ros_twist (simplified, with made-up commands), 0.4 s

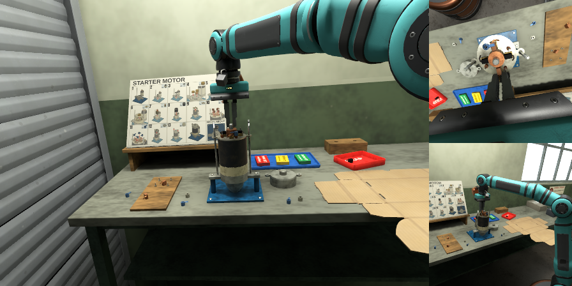R 760 21 223, 0 0 -100, 43 90 0, 8. Camera 61 352 385, 90 -35 -28, -38 -92 -8

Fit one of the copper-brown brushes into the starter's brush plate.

twist: {linear: {x: 0.004, y: 0.001, z: -0.002}, angular: {x: 0.00, y: 0.00, z: 0.00}}
gripper: {position: 0.000}
